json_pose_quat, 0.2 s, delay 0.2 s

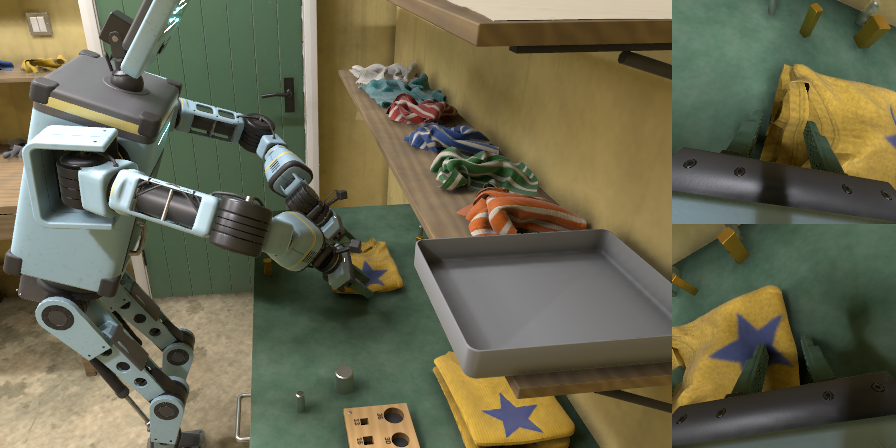R 622 -148 823, 71 14 -70, 1 -98 -18, 42. L 624 57 819, 71 -7 -71, 0 -100 10, 52. Base. Camera 425 -1265 1600, 9 88 -47, 99 -11 0
{"right": {"position": [0.622, -0.148, 0.823], "rotation": [0.086, -0.920, 0.030, -0.380], "gripper": 0.042}, "left": {"position": [0.624, 0.057, 0.819], "rotation": [0.046, 0.923, 0.018, 0.381], "gripper": 0.052}, "base": [0.000, 0.000, 0.000]}

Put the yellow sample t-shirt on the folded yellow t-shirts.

{"right": {"position": [0.622, -0.147, 0.816]}, "left": {"position": [0.624, 0.056, 0.814]}}
